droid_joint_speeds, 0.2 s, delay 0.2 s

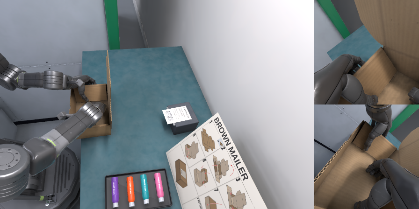R joints 78 28 -108 83 110 -34 -46, 456 -30 877, 1 1 -100, 9 100 1, 80, tips 15 -1 124, 21 94 125, 4 95 125, -13 95 122, -28 95 107. L joints 12 -1 -33 106 -38 -103 88, 438 123 892, 28 -6 -96, -44 -90 -7, 55, tips 15 -4 124, 21 -86 125, 4 -63 125, -12 -63 122, -28 -90 109. Torso joints 386. Base. Camera 555 -570 1671, 20 58 -79, 98 -20 9

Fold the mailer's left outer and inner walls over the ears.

[0.00, 0.00, 0.00, 0.00, 0.00, 0.00, 0.00, 0.32, 0.000, 0.000, 0.000, 0.000, 0.000, 0.000, 0.000, 0.000, 0.000, 0.000, 0.000, 0.000, 0.000, 0.000, 0.000, 0.00, 0.01, 0.03, 0.01, 0.04, 0.02, -0.01, 0.61, 0.000, 0.000, 0.000, 0.000, 0.000, 0.000, 0.000, 0.016, 0.000, 0.000, 0.015, 0.000, 0.000, 0.000, 0.000, 0.000, 0.000, 0.000, 0.00]
